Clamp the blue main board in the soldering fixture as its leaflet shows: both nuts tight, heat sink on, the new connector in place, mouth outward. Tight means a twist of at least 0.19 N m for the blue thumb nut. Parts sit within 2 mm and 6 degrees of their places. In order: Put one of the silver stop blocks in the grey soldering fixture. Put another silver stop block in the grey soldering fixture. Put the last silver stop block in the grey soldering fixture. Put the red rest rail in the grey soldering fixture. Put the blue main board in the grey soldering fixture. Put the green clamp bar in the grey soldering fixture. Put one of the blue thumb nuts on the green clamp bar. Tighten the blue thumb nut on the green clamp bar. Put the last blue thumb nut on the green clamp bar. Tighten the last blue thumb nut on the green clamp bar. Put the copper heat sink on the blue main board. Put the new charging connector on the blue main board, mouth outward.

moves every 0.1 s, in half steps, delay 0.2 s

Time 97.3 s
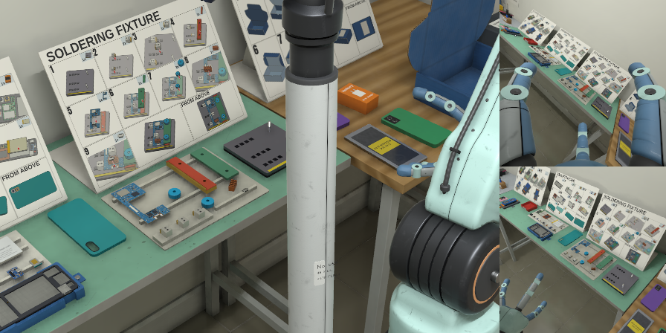C537 R565693522405507531532504595142t500418647i571541647m429541647e597607490

hold
B502498502
B506495507
B511489514
B517483521
B522479528
B526475533
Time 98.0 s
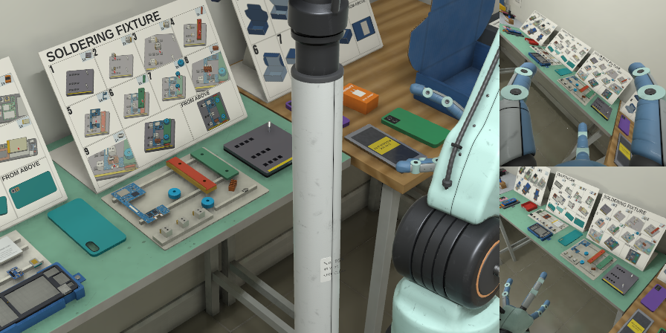C537 R565693528404507528528503596142t500418647i571541647m429541647e598607497

B530471538
B533469541
B535468544
B537466546
B537466546
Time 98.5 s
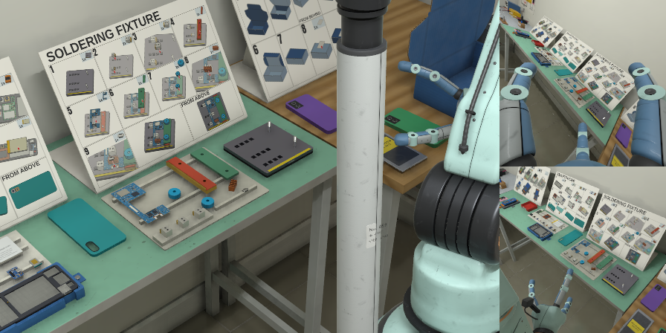C537 R563693549401507513514504599142t500418647i571541647m429541647e600607522

B535467544
B534469542
B532471540
B528474535
B524477531
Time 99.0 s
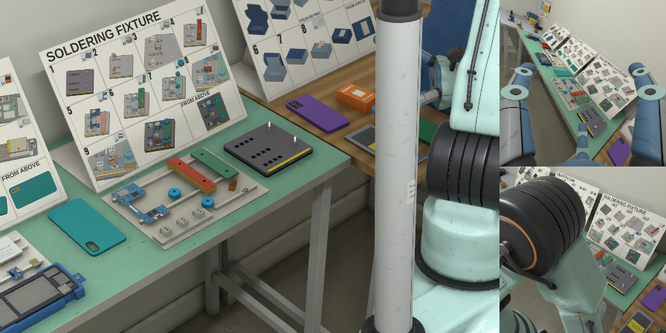C537 R557693572400507496497504600142t500418647i571541647m429541647e598607552

B520481525
B514486518
B509491511
B503496505
hold
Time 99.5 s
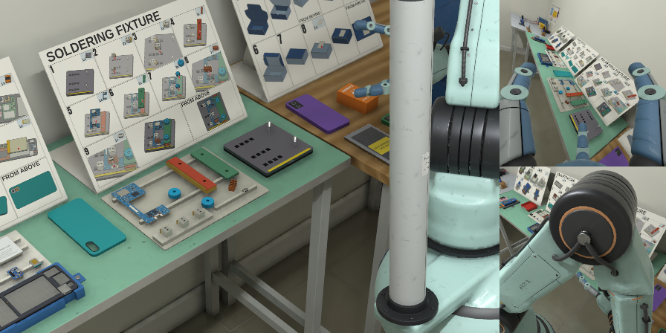C537 R552693584401507488488504599142t500418647i571541647m429541647e595607567

hold
hold
hold
R485516489491488490500t500505500i496498500m504498500
R472534472483474481500t500511500i491495500m509495500
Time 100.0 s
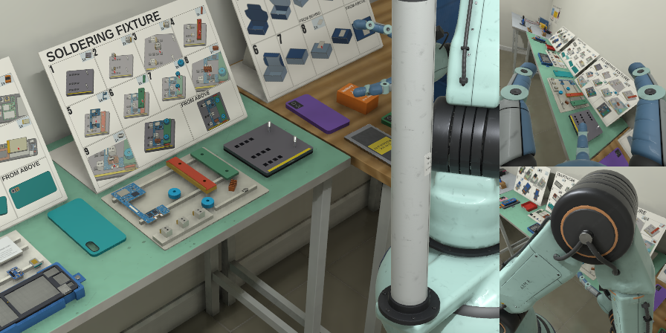C537 R552693584401507488488504599142t500418647i571541647m429541647e595607567

R461550458476462471500t500505501i495497502m505497502
R459562450474456461500t500511503i484491504m516491504
R461570446475452451500t500506499i494496499m506496499
R467572446481450445500t500507499i495497498m505497498
R473574452488450441500t500504498i498499497m502499497
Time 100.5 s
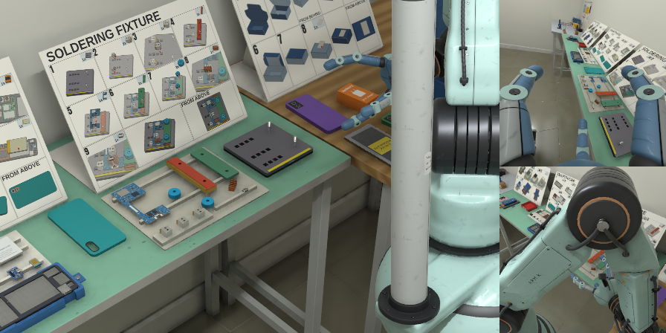C537 R543708571418529451460532586116t500432649i556532650m444532650e583610571

R478574461496452438500t500506499i493496498m507496498
R478572473508454437500t500507499i491495499m509495499
R473566486520456439500t500509500i490494500m510494500
R460558500533460444500t500508500i491495500m509495500
R447550511543462449500t500507500i491495500m509495500
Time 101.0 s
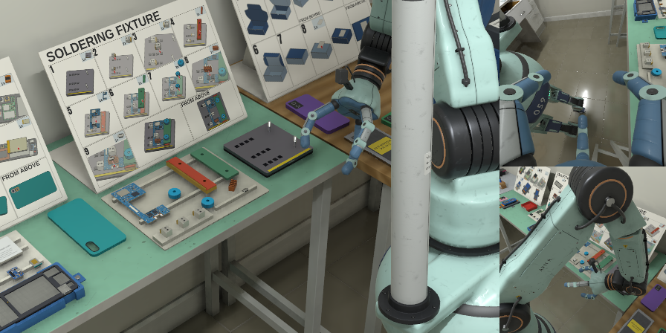C537 R538729561474563427453558567097t500441646i548528646m452528646e561612570

R423536521554464461500t500506500i491495500m509495500
R401522522559468475500t500507500i492495500m508495500
R387512515556476491500t500508500i491495500m509495500
R384508505548480503500t500512500i492495500m508495500
R387510495539484510500t500512500i491495500m509495500
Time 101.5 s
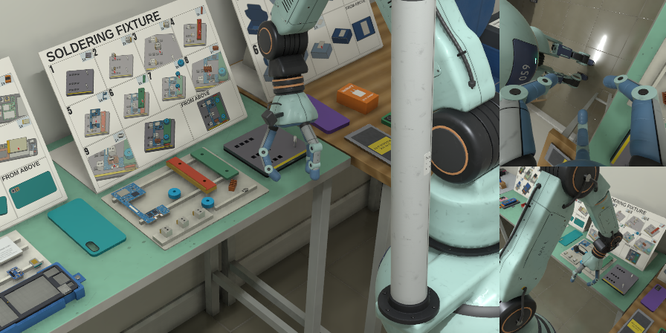C537 R513739567516593468446535577067t500454647i534520646m466520646e542610555

R393516486533486514500t500512500i492495500m508495500
R401522480527490516500t500512500i491495500m509495500
R416526475519492515500t500512500i492495500m508495500
R434526476513494513500t500512500i496498500m504498500
R449522479511494513500t500505500i496498500m504498500
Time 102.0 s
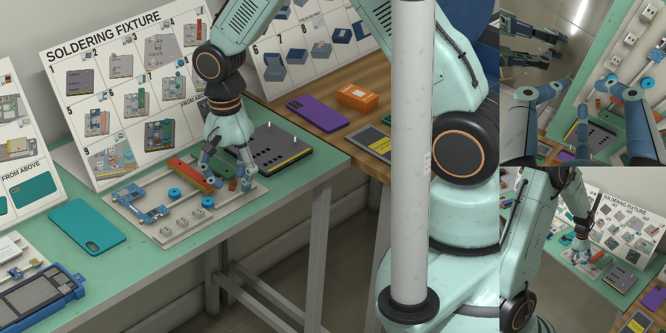C537 R487743563508600494435510576038t500471647i523513647m477513647e530613545

R463518484507496510500t500503500
R477512487504498506500t500507497i489494496m511494496
R490506495502500504500t500502500i498499500m502499500
R498502498t500507497i492495496m508495496
Rt500497501i503501501m497501501
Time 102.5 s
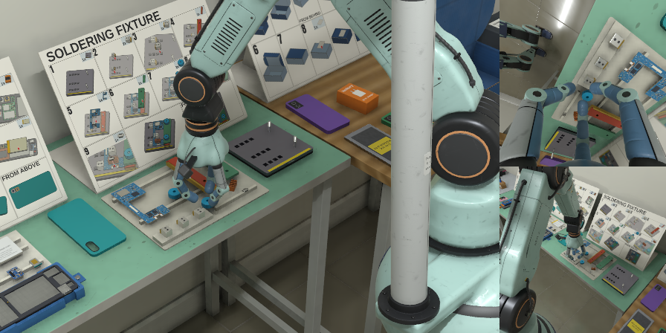C537 R477748559500600500433500574020t500481646i515509645m485509645e525615542

Rt500498501i503501501m497501501
hold
hold
hold
Ri500501501
hold
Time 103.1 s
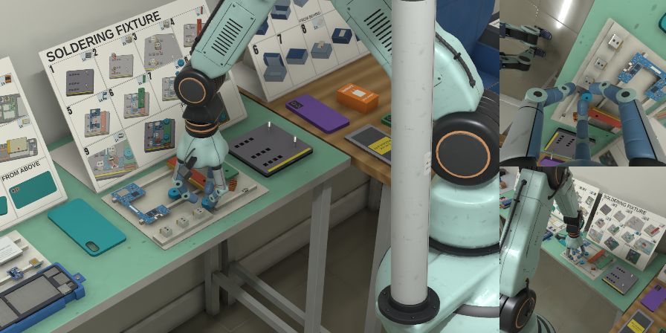C537 R477748559500600500433500574025t500479646i518511647m482510646e525615542

hold
R496512500
R490526499
R490532497
R492532498
R496528500500502502500
R498522500
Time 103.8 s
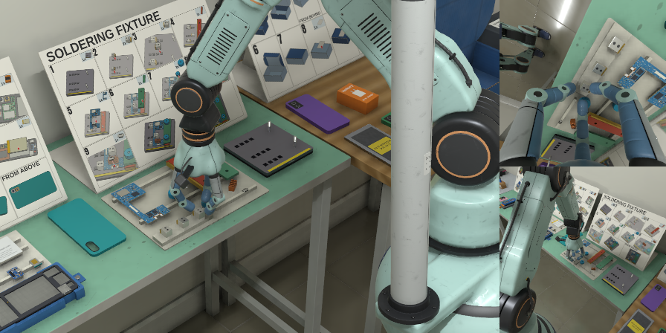C537 R475754559500600500433500574025t500479646i518511647m482510646e521620543

hold
R500502500
Rt500505500i495497500m503499501
hold
Rt500505500m504498500
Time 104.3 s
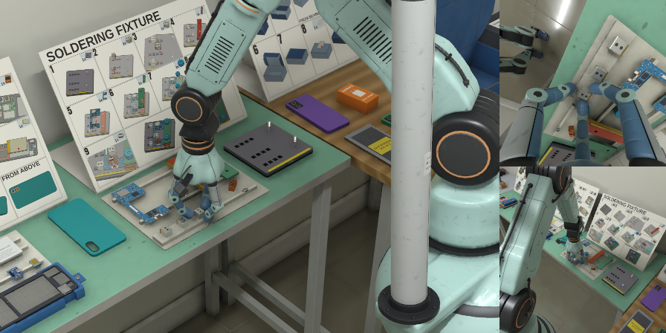C537 R475757559500600500433500574024t500480646i517510647m482510646e520621544

Rt500505500i500499500m505497500
Rt500505500i500500499m505497500
Rt500505500m501500500
Rt500501499i496498498m503499498
Rt500503498i490495496m507496496
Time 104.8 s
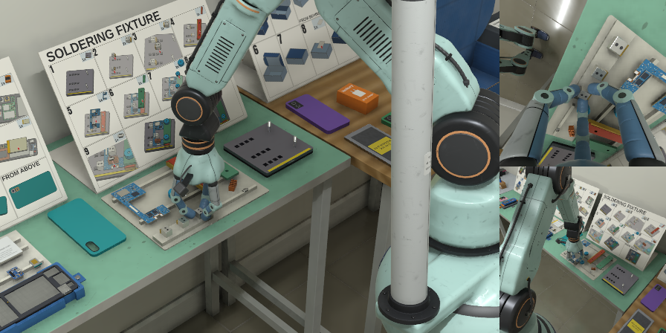C537 R475757559500600500433500574014t500488647i516509647m487508647e520621544

Rt500506496i487493494m511494494
R500500500t500507496i487493494m512494494
hold
R500498500
R500486500
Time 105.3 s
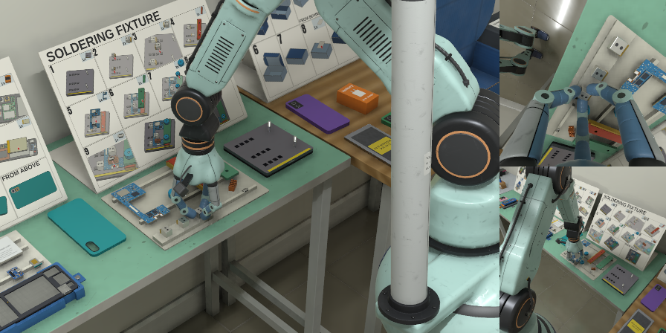C537 R475757559500600500433500574011t500488646i514507646m488506646e520621544

R502474506500504500500i488495494
R512470535500526500500
R524472571500550500500
R532482596502570500500
R536494606502582500500
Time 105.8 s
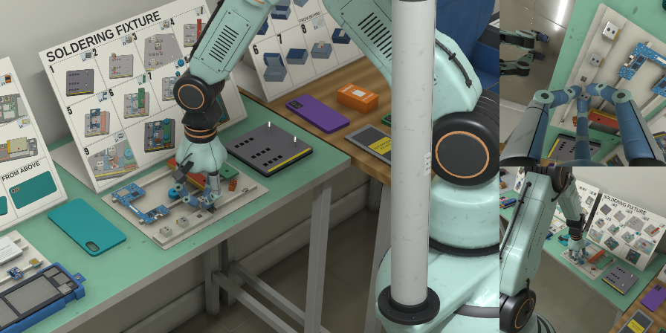C537 R478751567499600500449500586011t500488645i514507646m487506646e525618546

R537500610504586500500
R537500612504588498500
R537500610504586498500
R539502610504586498500m512496494
R534504602504580498500
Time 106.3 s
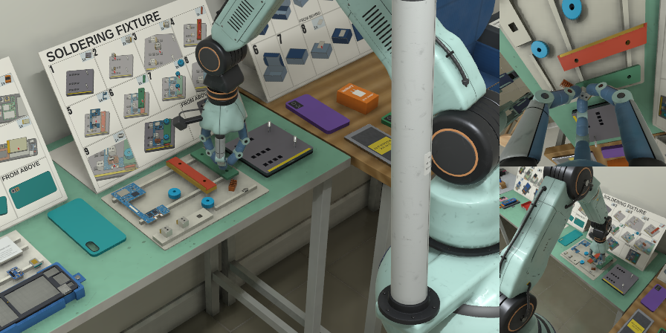C537 R488750597501600502528498596011t500489645i514507646m487506646e530621560

R529510588504570498500
R522518567504548498500
R514522541502524500500
R505514518502510500500
hold
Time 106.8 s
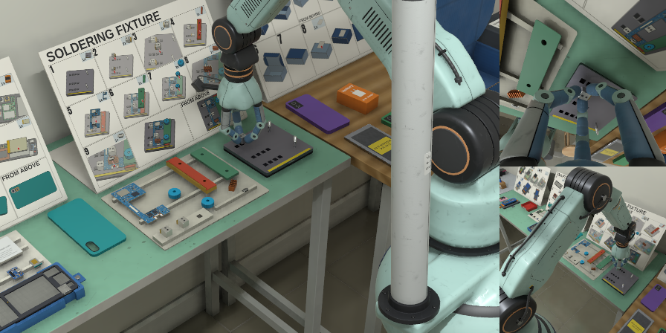C537 R495753618504600502574496568011t500489645i514507646m488507646e533629571

hold
R500500500
hold
R496500502
R492500502502498502500
R494502500i487496494m513496494
